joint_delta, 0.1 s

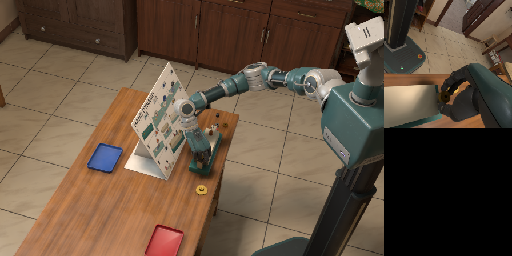R joints 13 60 -23 82 97 -88 -104, 392 -358 90, 0 -1 -100, -26 97 -1, 20, tips 15 29 125, 24 64 126, 7 64 125, -10 40 66, -22 39 59. Torso joints 805. Base. Camera 983 747 1481, -31 -64 -70, -92 39 6

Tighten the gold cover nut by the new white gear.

R433521546531525584584485t501506498i499495498m500499499r500500499l501500499 B500500500
